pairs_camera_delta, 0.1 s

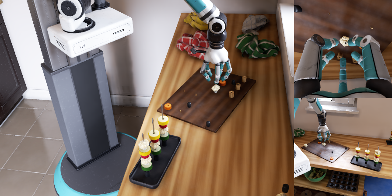R 297 -92 1576, 8 81 59, 95 -23 20, 46, tips 0 -31 146, 30 -9 147, 18 25 147, -18 25 147, -29 -10 147. Base. Camera 1797, -8 -80 -59

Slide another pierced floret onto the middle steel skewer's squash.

position x=+6 y=+12 z=+16 rotation rx=+0.2 ry=+0.2 rz=-0.3 grip=-1 thumb thumb_x=+0 thumb_y=+0 thumb_z=+0 index index_x=+0 index_y=+0 index_z=+0 middle middle_x=+0 middle_y=+0 middle_z=+0 ring ring_x=-1 ring_y=+0 ring_z=+0 little little_x=+0 little_y=+0 little_z=+0 | base forward=+0 left=+0 turn_left=+0.0
